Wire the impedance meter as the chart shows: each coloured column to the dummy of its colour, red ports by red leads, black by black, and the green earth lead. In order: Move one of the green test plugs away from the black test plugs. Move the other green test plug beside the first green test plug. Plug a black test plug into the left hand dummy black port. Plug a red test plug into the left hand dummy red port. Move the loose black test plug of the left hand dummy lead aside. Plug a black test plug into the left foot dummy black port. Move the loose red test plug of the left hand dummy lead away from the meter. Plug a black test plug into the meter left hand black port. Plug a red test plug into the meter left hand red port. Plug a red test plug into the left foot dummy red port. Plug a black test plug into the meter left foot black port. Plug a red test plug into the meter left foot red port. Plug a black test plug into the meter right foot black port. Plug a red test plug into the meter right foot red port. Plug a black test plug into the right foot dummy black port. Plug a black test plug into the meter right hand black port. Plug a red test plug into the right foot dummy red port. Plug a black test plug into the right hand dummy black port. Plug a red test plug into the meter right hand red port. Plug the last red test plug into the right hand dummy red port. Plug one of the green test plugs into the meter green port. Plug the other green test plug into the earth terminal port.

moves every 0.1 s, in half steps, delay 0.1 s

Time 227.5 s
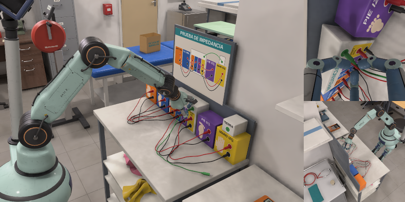C527 R542660543547576546428563470017t500483633i514508633m486508632e443567488

R473478479
R486490491
hold
hold
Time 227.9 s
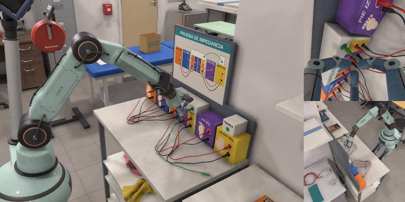C527 R538657540547576546428563470016t500483633i514508633m486508632e439564486

hold
R503504480504506496500t500505500i496497500m504497500
R508510458508514492500
R513514441508520492500t500503500i499499500m502499500
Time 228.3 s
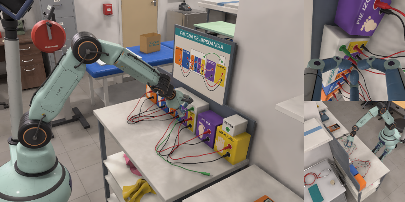C527 R539658536551573545429565475010t500487633i511507633m488507633e438563484

R516520429504526492500t500502498i497498497m503498498
R516530413498534494500t500500499i499500500m501500500
R517538401494538500500t500502499i497498499m503498499
R518546391490542503500t500503498i495497497m505497497
